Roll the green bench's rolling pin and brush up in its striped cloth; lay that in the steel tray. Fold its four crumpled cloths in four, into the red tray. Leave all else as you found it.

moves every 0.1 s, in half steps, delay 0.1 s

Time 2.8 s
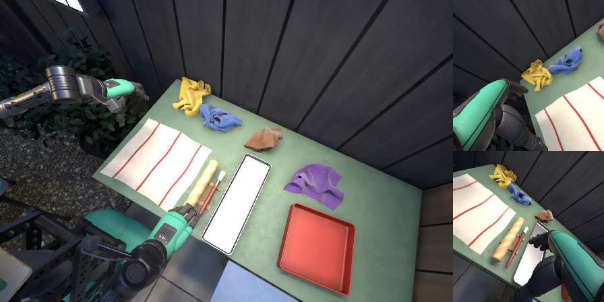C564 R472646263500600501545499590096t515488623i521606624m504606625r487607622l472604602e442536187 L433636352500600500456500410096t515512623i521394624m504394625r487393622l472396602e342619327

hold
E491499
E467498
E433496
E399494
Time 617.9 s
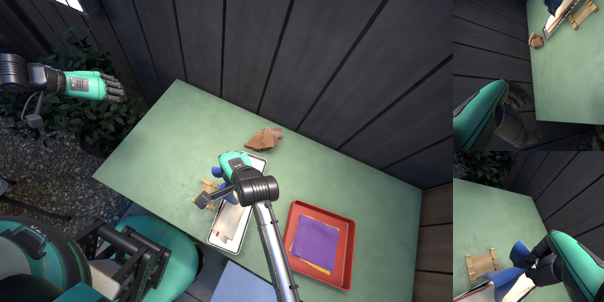C564 R509641298500600500472500596000t506540623i518548624m507545563r490543556l478542551e528589192 L413631359499587550400500497052t515487625i521420625m504419625r488419622l473418609e310604316

R556500457498522501500
R557502456497522499500
R560506457499520498500e480490456
R560506457500520500500e479494461
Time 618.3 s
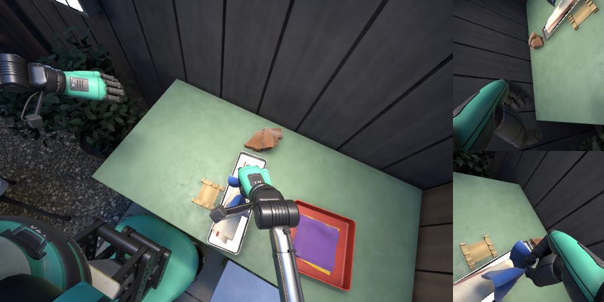C564 R521641289500600500488500599000t506540623i518547624m507545563r490543556l478542551e524585182 L413631359499587550400500497052t515487625i521420625m504419625r488419622l473418609e310604316

R558506458500522500500
R558508461500522500500
R556510465499522498500
R552512467499520498500
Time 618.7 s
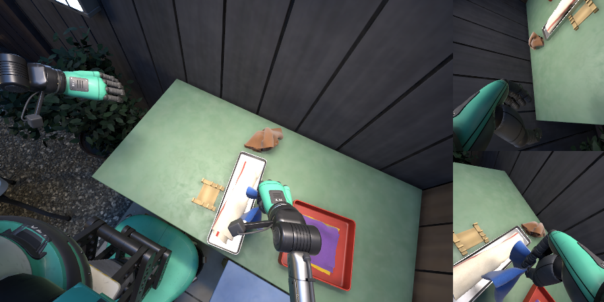C564 R533643280500600500503500600000t506540623i518547624m507545563r490543556l478542551e519584174 L413631359499587550400500497052t515487625i521420625m504419625r488419622l473418609e310604316

R550518471500518500500
R546528476500516500500
R543544481500514500500
R541556482500510500500
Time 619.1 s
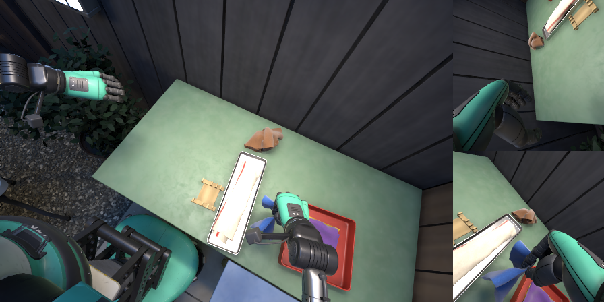C564 R544647274500600500516500599000t506540623i518547624m507545563r490543556l478542551e517582171 L413631359499587550400500497052t515487625i521420625m504419625r488419622l473418609e310604316

R544550482499508498500
R547538480499508498500
R555524477
R561514476
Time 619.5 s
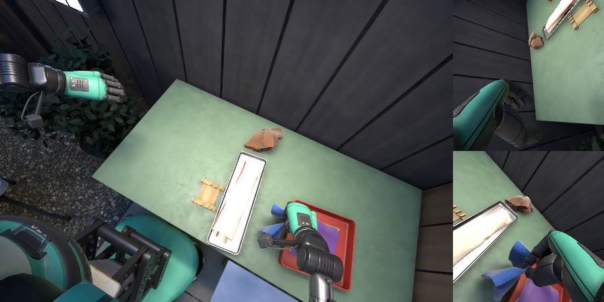C564 R553657270500600499523501597000t506540623i518547624m507545563r490543556l478542551e518583173 L413631359499587550400500497052t515487625i521420625m504419625r488419622l473418609e310604316

R564510476502500499500
R565510478
R562516477
R559522480
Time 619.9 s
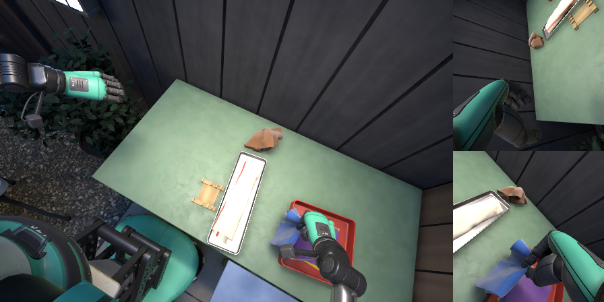C564 R566660265500600500524500597000t506540623i518547624m507545563r490543556l478542551e520584174 L413631359499587550400500497052t515487625i521420625m504419625r488419622l473418609e310604316

R551528480
R544528482
R533522488
R522516493
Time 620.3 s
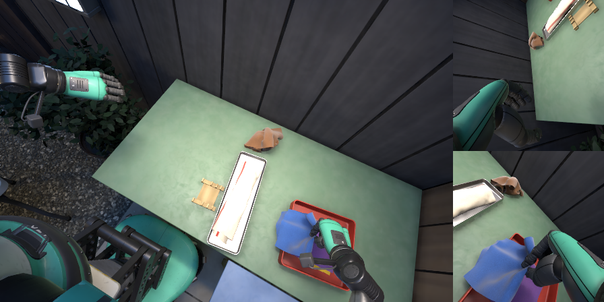C564 R577665261500600500524500597000t506540623i518547624m507545563r490543556l478542551e522586178 L413631359499587550400500497052t515487625i521420625m504419625r488419622l473418609e310604316

R511508495
hold
hold
hold
R500500500
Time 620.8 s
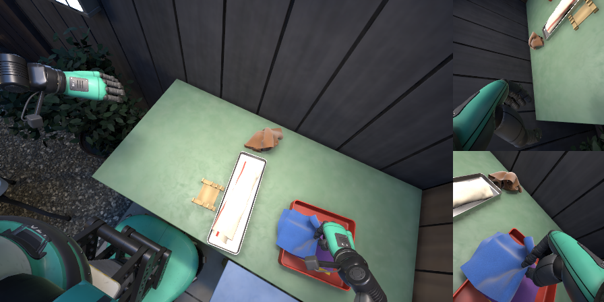C564 R580668260500600500524500597000t506540623i518547624m507545563r490543556l478542551e523587180 L413631359499587550400500497052t515487625i521420625m504419625r488419622l473418609e310604316

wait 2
R503502498
R509506496
R519512492501502502500
R525516490501504502500
